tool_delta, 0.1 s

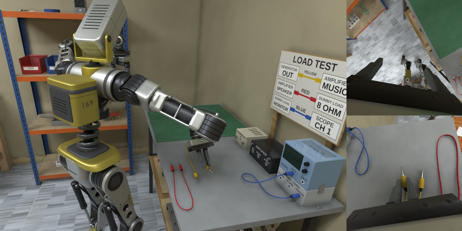R 162 579 863, 28 79 -54, -89 0 -45, 14. L -304 308 1366, 0 100 0, 81 0 -59, 110. Base. Camera 630, 1 37 93, 100 -3 0

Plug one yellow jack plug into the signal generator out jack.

R492466467516500479487 L500500500 B500500500
